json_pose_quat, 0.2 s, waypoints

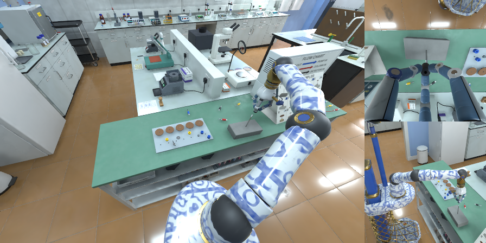R 542 -344 219, 3 0 -100, 33 94 1, 14, tips 0 -15 146, 14 7 146, -13 7 146. Base. Camera 19 143 732, 67 -7 -74, -10 -99 0
{"arm": {"position": [0.542, -0.344, 0.219], "rotation": [0.014, 0.170, 0.985, 0.002], "gripper": 0.014, "thumb": [0.000, -0.015, 0.146], "index": [0.014, 0.007, 0.146], "middle": [-0.013, 0.007, 0.146]}, "base": [0.000, 0.000, 0.000]}

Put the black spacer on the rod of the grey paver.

{"arm": {"position": [0.544, -0.343, 0.214], "gripper": 0.001, "thumb": [0.000, -0.010, 0.143], "index": [0.005, 0.003, 0.141], "middle": [-0.004, 0.004, 0.142]}}
